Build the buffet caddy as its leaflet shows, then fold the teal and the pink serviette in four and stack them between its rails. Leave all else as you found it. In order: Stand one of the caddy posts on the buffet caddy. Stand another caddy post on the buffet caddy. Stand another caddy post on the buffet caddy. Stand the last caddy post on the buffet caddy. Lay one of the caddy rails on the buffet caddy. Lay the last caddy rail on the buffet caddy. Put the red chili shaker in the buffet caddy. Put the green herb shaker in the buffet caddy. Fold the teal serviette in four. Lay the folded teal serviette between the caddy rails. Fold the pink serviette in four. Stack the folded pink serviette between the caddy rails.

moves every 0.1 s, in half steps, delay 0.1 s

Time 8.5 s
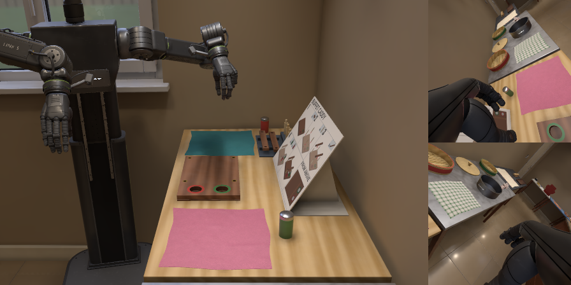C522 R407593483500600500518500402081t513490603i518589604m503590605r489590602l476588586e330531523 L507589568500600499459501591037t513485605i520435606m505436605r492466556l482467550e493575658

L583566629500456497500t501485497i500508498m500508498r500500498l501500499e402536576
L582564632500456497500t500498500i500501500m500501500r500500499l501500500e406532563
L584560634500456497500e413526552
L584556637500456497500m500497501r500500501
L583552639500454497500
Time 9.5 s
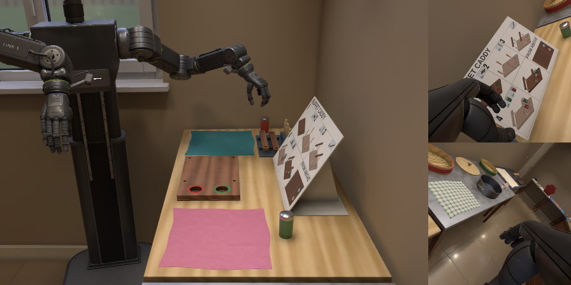C522 R407593483500600500518500402081t513490603i518589604m503590605r489590602l476588586e330531523 L540613620503600499414503551032t513483605i520439606m505439605r492466556l482467550e462590677

L583540642500454497500e503532479
L582540641500454497500e515530474
L582542641500454497500
L582542641502456496500
L582540641502456496500
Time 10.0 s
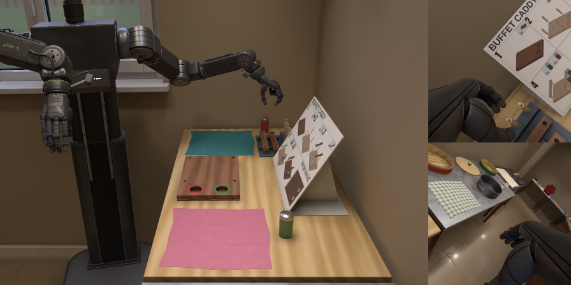C522 R407593483500600500518500402081t513490603i518589604m503590605r489590602l476588586e330531523 L557621648504600499403504523032t513483605i520439606m505439605r492466556l482467550e462594673

L582540641502456496500
L579540635502456496500
L572544623502456496500
L558552598502460496500
L536568564502464496500
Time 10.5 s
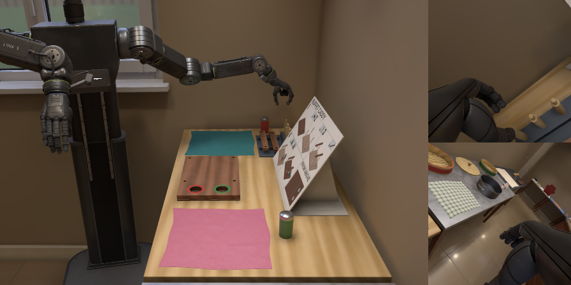C522 R407593483500600500518500402081t513490603i518589604m503590605r489590602l476588586e330531523 L573630676505600500400505493032t513483605i520439606m505439605r492466556l482467550e473591669

L518574530502472496500
L506570510500478497500
L501554502500486497500
L500532500
hold
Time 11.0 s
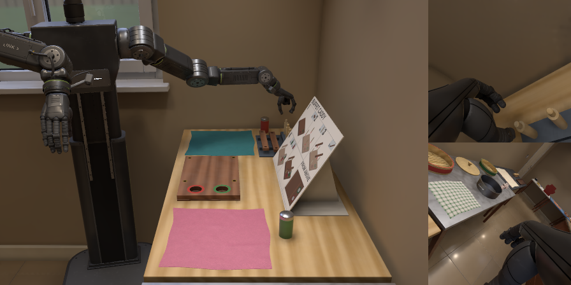C522 R407593483500600500518500402081t513490603i518589604m503590605r489590602l476588586e330531523 L578644684506600502404507474032t513483605i520439606m505439605r492466556l482467550e480593662

hold
hold
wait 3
L496496501
hold
hold
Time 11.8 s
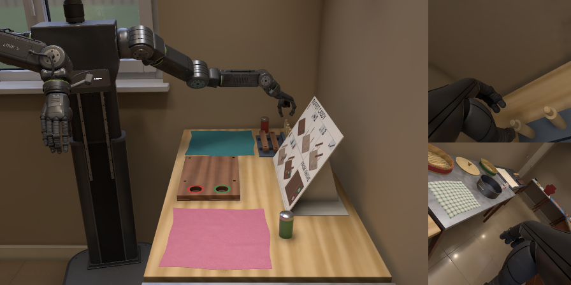C522 R407593483500600500518500402081t513490603i518589604m503590605r489590602l476588586e330531523 L578645683507600502404507473032t513483605i520439606m505439605r492466556l482467550e480593662

hold
hold
L498516501t500497500i500502500m500501500
L498536501t500493499i500504499m500503499r500500499l500500499
L497552500500498500500t500497500i500502500m500501500r500500499l500501500
L496558501t500501500m500501500r500501500
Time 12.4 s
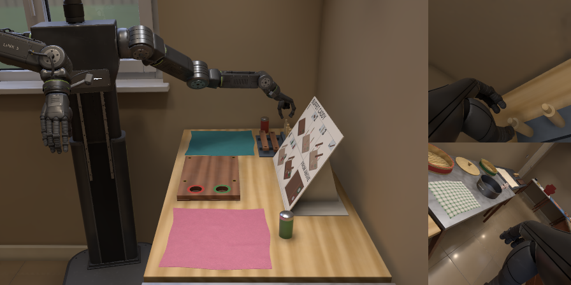C522 R407593483500600500518500402081t513490603i518589604m503590605r489590602l476588586e330531523 L578650684507600502404507473025t513479604i520442605m505440605r492466555l482467550e481594660

L496552501i500499500r500500501l500500501
L496542501t500498500i500503500m500502500
L497526500t500495500i500505500m500505500
hold
Lt500496500i500505500m500505500
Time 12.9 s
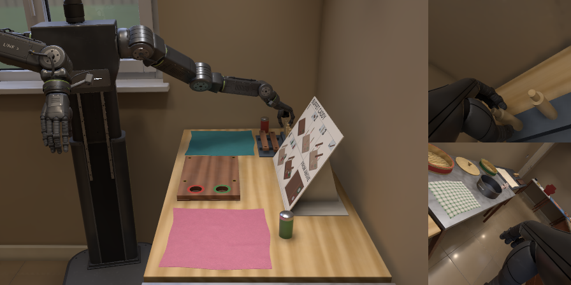C522 R407593483500600500518500402081t513490603i518589604m503590605r489590602l476588586e330531523 L578658683507600502404507472021t513477604i520444605m505443605r492466556l482467551e484595656

Lt500496500i500505500m500505500
Li500505500m500505500
Lt500496500i500506500m500505500
Lt500498499i500502499m500501499r500500499
Lt500493498i499503499m500502499r500500498l500500498
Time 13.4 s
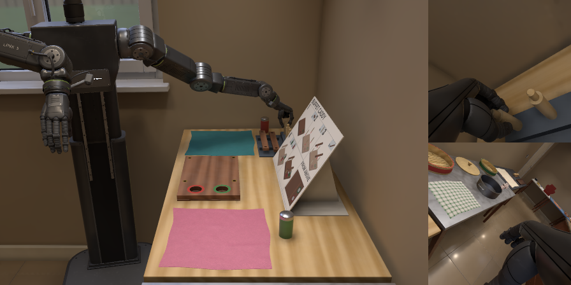C522 R407593483500600500518500402081t513490603i518589604m503590605r489590602l476588586e330531523 L578658683507600502404507472013t513475605i520450606m505449606r492466556l482467551e484595656

Lt501489497i499503498m500503498r500500497
L498496501t501490497l501500498
L498484501i499505498m500504498r500500498l501500498
L497468500500502500500r500500498
L491448492500508500500r500500498l500500498
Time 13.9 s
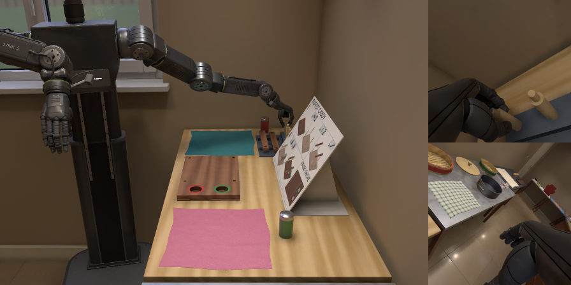C522 R407593483500600500518500402081t513490603i518589604m503590605r489590602l476588586e330531523 L578657683507600502404507472012t513473604i520449605m506449605r492466553l483467548e484594656

L480436480500514500500r500500498l500500498
L458438452500526500500
L438448422500536500500r500500498l500500498
L418464396498544501500
L407476380498550501500
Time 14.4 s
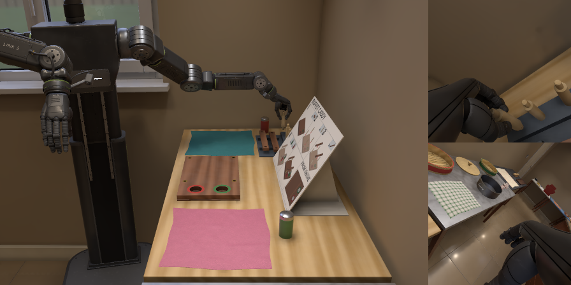C522 R407593483500600500518500402081t513490603i518589604m503590605r489590602l476588586e330531523 L572646675507600502401507486012t513473604i520449605m506449605r492466550l482467545e474597664

L402486371498554501500r500499498l500499499
L401492366498556501500
L401496364497556503500
L402498362497556503500
L404498361497554503500r499499499l500499499
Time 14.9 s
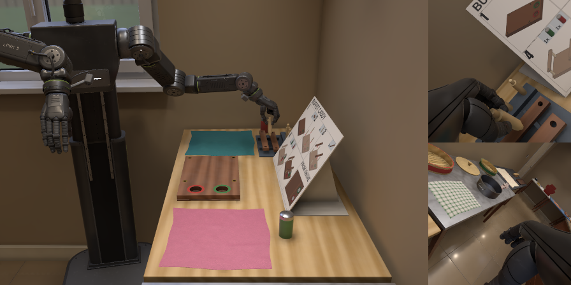C522 R407593483500600500518500402081t513490603i518589604m503590605r489590602l476588586e330531523 L553644649507600500403507522012t513473604i520449605m506449605r492466548l482466544e456603669

L408498360497554503500
L411498357497556503500
L416496356496556501500
L420498355496556501500
L423496353498556501500
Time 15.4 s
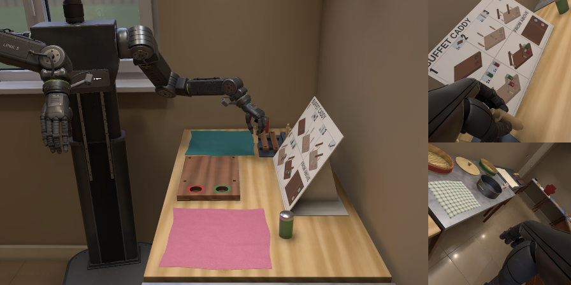C522 R407593483500600500518500402081t513490603i518589604m503590605r489590602l476588586e330531523 L536643621506600497417507556012t513473604i520449605m506449605r491465547l482465543e449605670

L427498351498554501500
L432498350498554501500
L437500356498552501500
L442504365498548501500
L448510381498544501500
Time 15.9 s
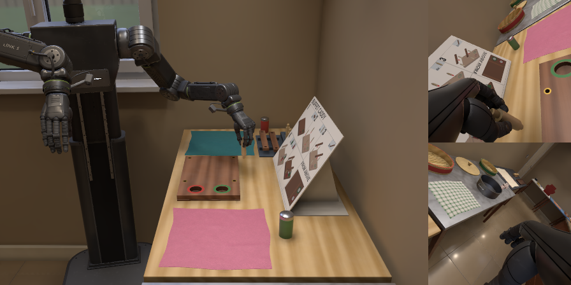C522 R407593483500600500518500402081t513490603i518589604m503590605r489590602l476588586e330531523 L523643592504600495442506581012t513473604i520449605m506449605r491465547l482465543e455607666

L455516396498538501500
L464524418498534501500
L472532437498528501500
L480536462497520500500
L489534481
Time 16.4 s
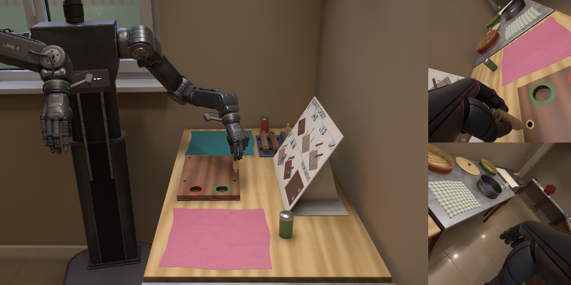C522 R407593483500600500518500402081t513490603i518589604m503590605r489590602l476588586e330531523 L515648573502600494464506593012t513473604i520449605m506449605r491465547l482465543e463609659

L495524494
L496512498500502500500
hold
L498500501
hold
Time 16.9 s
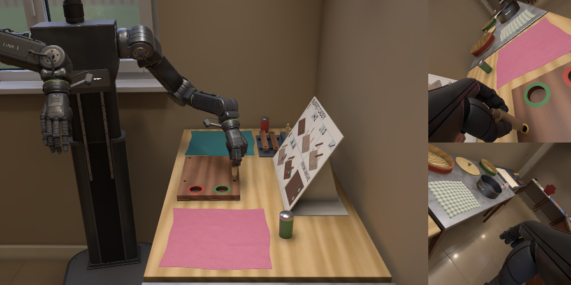C522 R407593483500600500518500402081t513490603i518589604m503590605r489590602l476588586e330531523 L514652572502600494467507594012t513473604i520449605m506449605r491465547l482465543e464610657

hold
L497498503
L495502504
L495504504
L495508504t502491498m499504499r500499500
L497508503
hold
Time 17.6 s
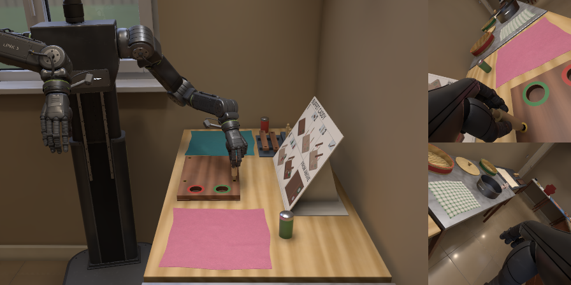C522 R407593483500600500518500402081t513490603i518589604m503590605r489590602l476588586e330531523 L514653572502600494467507594012t513473604i520449605m505449605r491464547l482465543e464610657

L497504500
L497504500
L497506500
L497508503
L497510503
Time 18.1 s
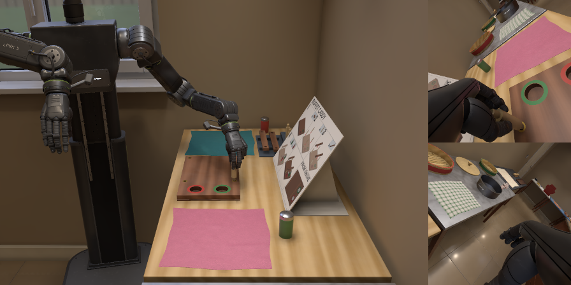C522 R407593483500600500518500402081t513490603i518589604m503590605r489590602l476588586e330531523 L514654572502600494467507594011t513473604i520449605m505449605r491464547l482465543e463611657

L497512503
L498512501
L498514501
L498514501
L498514501
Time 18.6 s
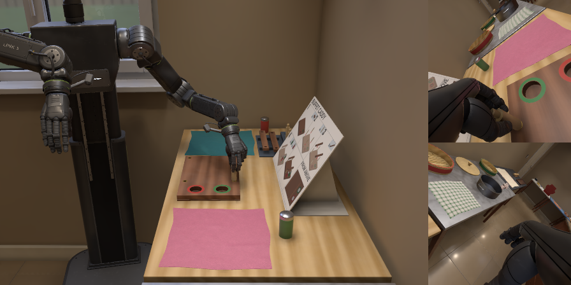C522 R407593483500600500518500402081t513490603i518589604m503590605r489590602l476588586e330531523 L514657572502600494467507594011t513473604i520449605m505449605r491464547l482465543e463611656

L498510501
L498498501t500491498
hold
hold
hold
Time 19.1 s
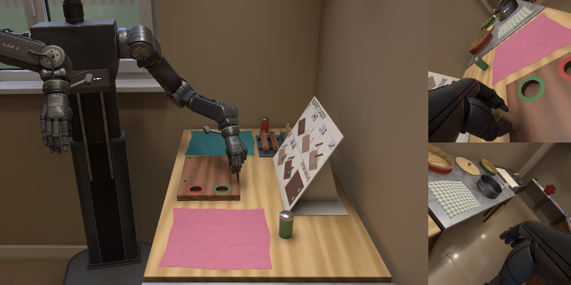C522 R407593483500600500518500402081t513490603i518589604m503590605r489590602l476588586e330531523 L514658572502600494467507594011t513473605i520449605m505449605r491464547l482465543e463612656

hold
hold
Lt500492497
L497498503t500496499i500502500m500502500
Lt500501500i500499500m500499500
hold
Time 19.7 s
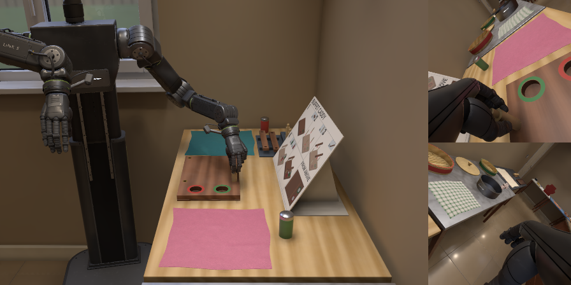C522 R407593483500600500518500402081t513490603i518589604m503590605r489590602l476588586e330531523 L514658572502600494467507594012t513473605i520449605m505449605r491464547l482465543e463611656

Lt500502500i500498500m500498500
Lt500502500i500498500m500498500
Lt500503500i500497500m500497500
Lt500506500i500494500m500494500r500500502l500500502
Li500494500r500500503l500501503
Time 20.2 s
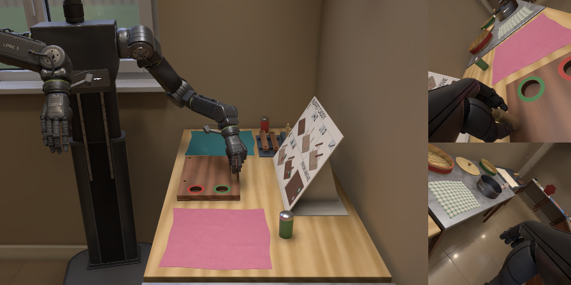C522 R407593483500600500518500402081t513490603i518589604m503590605r489590602l476588586e330531523 L514658572502600494467507594017t513476605i520446605m505446606r491464547l482465543e463611656

Lr500501503l501503504
Lm501498500r500502505l501502504
Lr500501503l500500503
Lr500500503l500500502
L498488501r500500502
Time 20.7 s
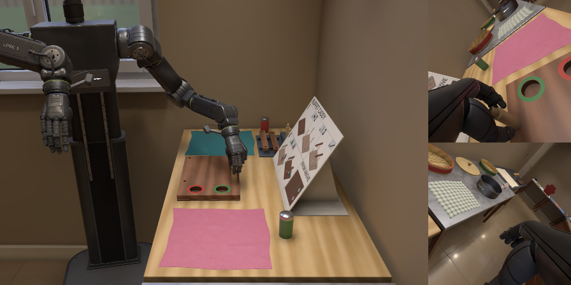C522 R407593483500600500518500402081t513490603i518589604m503590605r489590602l476588586e330531523 L514658572502600494467507594028t513481605i520440606m505440606r491466553l482467548e463611656

L498472501t500499500l501500501
L500450503500498500500t500502500i500498500m500498500
L500430506500496500500r500501501
L511424525500486500500l500500501
L531428555500472500500
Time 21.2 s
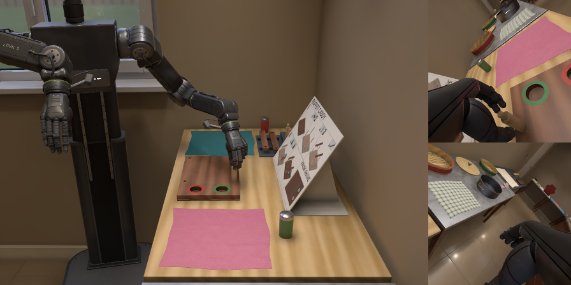C522 R407593483500600500518500402081t513490603i518589604m503590605r489590602l476588586e330531523 L514652572502600494466507594031t513482605i520439606m506439606r491466555l482467549e464610657

L555442588500458500500
L570458611500450500500
L579472625500446500500
L581484631500444500500
L584490634500444500500
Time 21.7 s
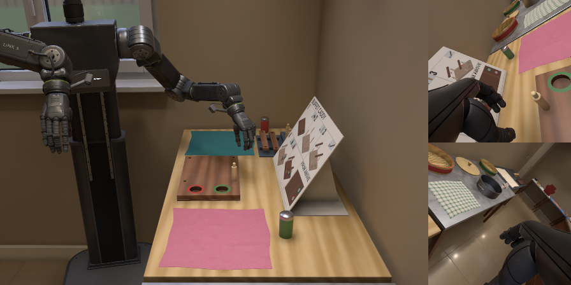C522 R407593483500600500518500402081t513490603i518589604m503590605r489590602l476588586e330531523 L525641588503600494443507582032t513483605i520438606m506438606r491467555l482467550e460607664

L585494635502444499500
L585494635502444499500
L584494634502442499500
L582494635502442499500
L582494635502442499500
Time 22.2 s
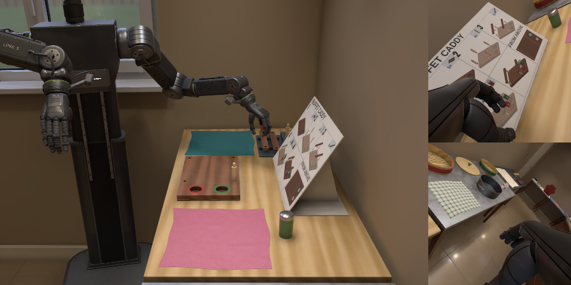C522 R407593483500600500518500402081t513490603i518589604m503590605r489590602l476588586e330531523 L542639614505600496417506555032t513483605i520438606m506438606r491467555l482467550e457606667

L584494634502444499500
L585494635502444499500
L585494632502444499500
L584498634502442499500
L580502629502444499500
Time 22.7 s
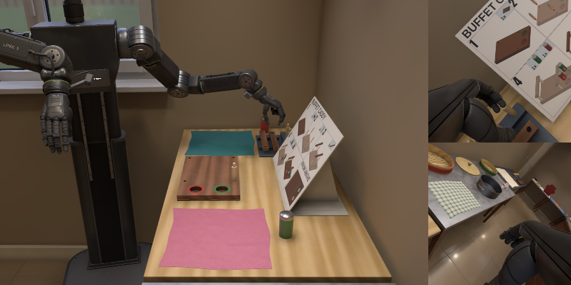C522 R407593483500600500518500402081t513490603i518589604m503590605r489590602l476588586e330531523 L559638640506600498402506519032t513483605i520438606m506438606r491467555l482467550e462604666

L575508620503448497500
L566514604503454497500
L555522588503460497500
L539530564502470499500
L524536543502478499500
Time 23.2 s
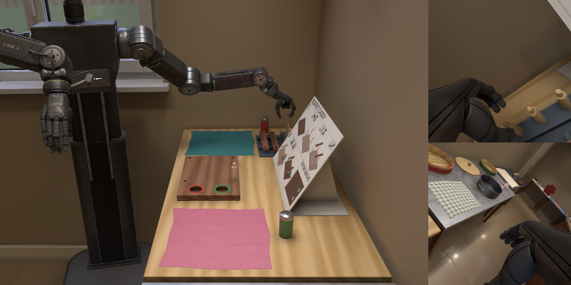C522 R407593483500600500518500402081t513490603i518589604m503590605r489590602l476588586e330531523 L574640663506600500401506485032t513483605i520438606m506438606r491467555l482467550e473600662

L511532522502486499500
hold
hold
hold
hold
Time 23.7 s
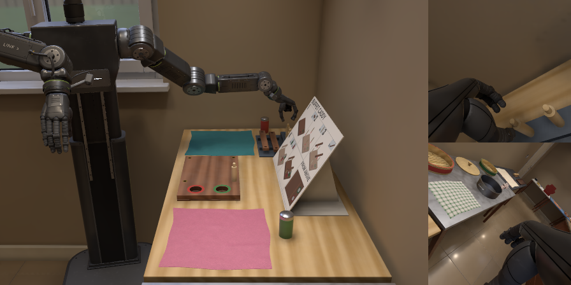C522 R407593483500600500518500402081t513490603i518589604m503590605r489590602l476588586e330531523 L577645668507600501403507475032t513483605i520438606m506438606r491467555l482467550e477599659

hold
L498502501t500498500i500501500m500501500
L498516501t500495499i500502499m500502499
L500534503502498499500t500491498i500505499m500505498r500499498l500500498
L500550503t500499500i500501500m500501500r500499500l501500500
L498556501
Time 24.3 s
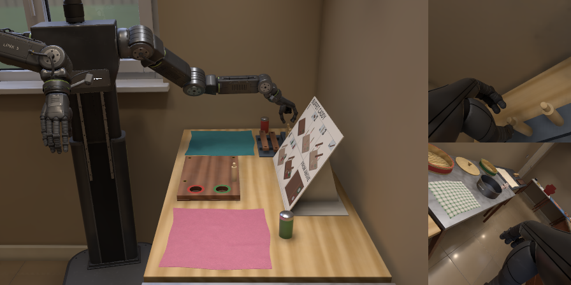C522 R407593483500600500518500402081t513490603i518589604m503590605r489590602l476588586e330531523 L577649669507600502403507475023t513477604i520442605m506441604r491466554l482467549e477600658

L498552501500500500500t500504501r500500501l500500501
L497542503t500499500i500502500m500502500
L497526503t500495500i500505500m500505500
Lm500505500
Lt500496500i500505500m500505500
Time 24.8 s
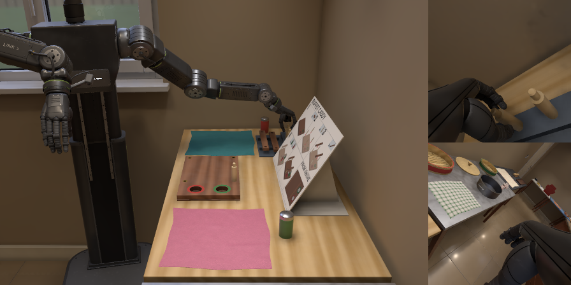C522 R407593483500600500518500402081t513490603i518589604m503590605r489590602l476588586e330531523 L577658669507600502404507475021t513477604i520444605m506443605r492466555l482467550e479601655

Lt500496500i500505500m500505500
Lt500496500i500505500m500505500
Lt500496500i500505500m500505500
Lt500499500i500501500m500501500
Lt500494498i499503499m500502499r500500499l501500499
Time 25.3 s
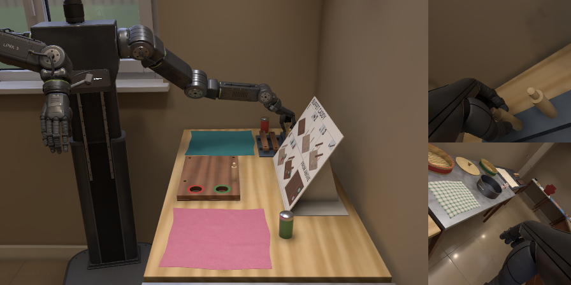C522 R407593483500600500518500402081t513490603i518589604m503590605r489590602l476588586e330531523 L577658669507600502404507475013t513474605i520449606m506449606r492466555l482467550e479601654

Lt501489497i499504498m499504498r500500497l501500498
L498496501t501490497
L498482501t501490497i499506498m500505498l501500498
L497466500m500505498r500500498l501500498
L486448493500508500500r500500498
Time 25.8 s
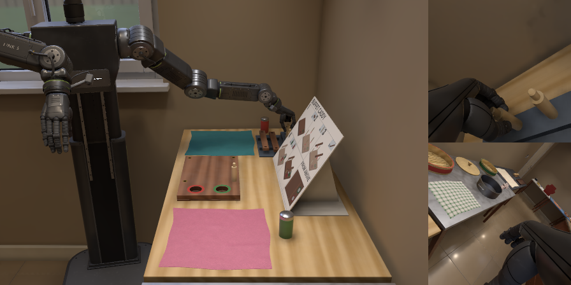C522 R407593483500600500518500402081t513490603i518589604m503590605r489590602l476588586e330531523 L578657669507600502404507475011t513473604i520448605m505450605r492466553l483467548e479601655

L473436484500516500500r500500498l500500498
L445438463500528500500
L418448441500538500500r500500498l500500498
L391462422500548500500
L375474410498552501500
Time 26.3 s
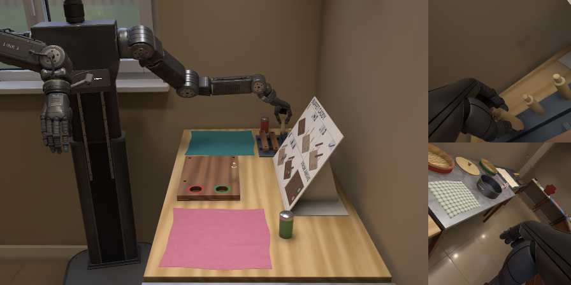C522 R407593483500600500518500402081t513490603i518589604m503590605r489590602l476588586e330531523 L569646662507600502401508489011t513473604i520449605m505450605r492466550l482467545e470603661

L367484404498556501500r500499498l500499499
L364492401497558503500
L364496401497558503500
L366498399497558503500
L371500405497554503500
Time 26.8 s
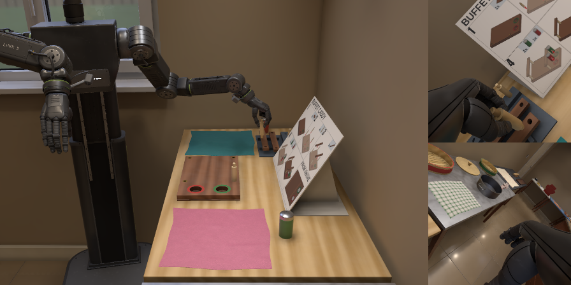C522 R407593483500600500518500402081t513490603i518589604m503590605r489590602l476588586e330531523 L544643643508600500404507527011t513473604i520449605m505450605r492465548l482466544e448606669

L379504412497552503500r500499499l500499499
L392510421497546503500
L406516431498542501500
L423526445498534501500
L439534457498528501500
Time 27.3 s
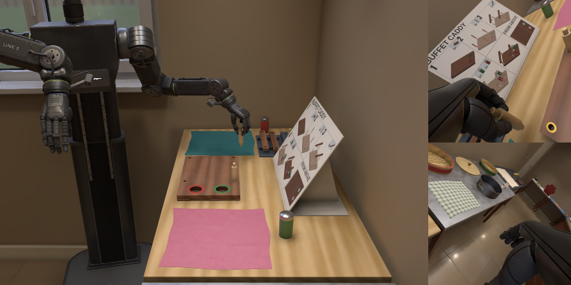C522 R407593483500600500518500402081t513490603i518589604m503590605r489590602l476588586e330531523 L522645626507600497417507556011t513473604i520449605m505450605r492465547l482465543e434605673

L461538473498520501500
L478536487498514501500
L492526497
hold
hold
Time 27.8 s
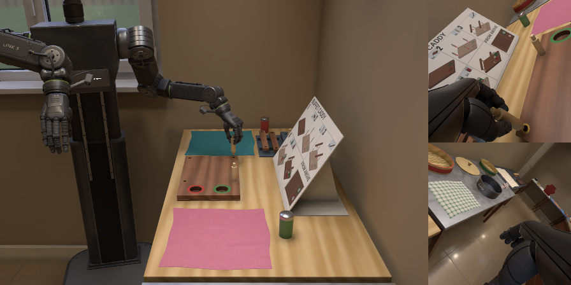C522 R407593483500600500518500402081t513490603i518589604m503590605r489590602l476588586e330531523 L516652622506600496425507565011t513473604i520449605m505450605r492465547l482465543e431605672

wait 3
L496500501
L494502500
L494504500
L496506501
L497506503
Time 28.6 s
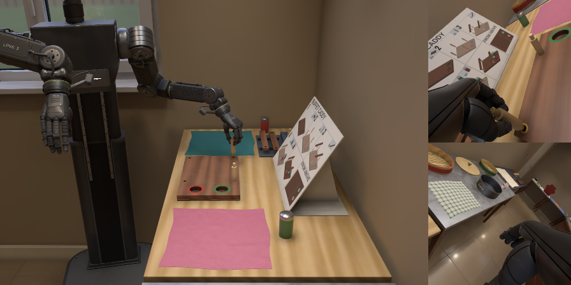C522 R407593483500600500518500402081t513490603i518589604m503590605r489590602l476588586e330531523 L516653621506600496425507565011t513473604i520449605m505450605r492464547l482465543e430605672

L497506503
L497504503
L498506501
L498506501
L498508501
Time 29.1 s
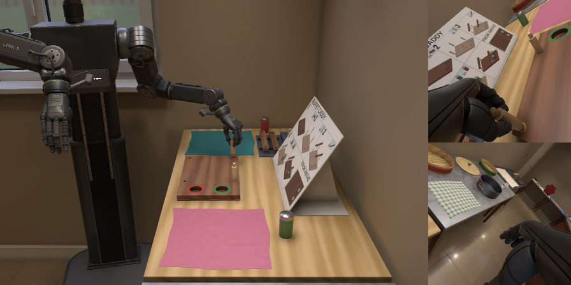C522 R407593483500600500518500402081t513490603i518589604m503590605r489590602l476588586e330531523 L515654622505600496425507565011t513473604i520449605m505450605r492465547l482465543e430605672

L498510501
L497512503
L497514503
L497514503
L498514501
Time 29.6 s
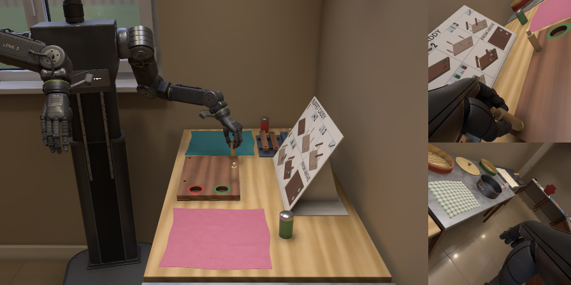C522 R407593483500600500518500402081t513490603i518589604m503590605r489590602l476588586e330531523 L515656622506600496425507566011t513473604i520449605m505450605r492465547l482465543e430606671

L498514501
L498510501
L498498501
hold
hold
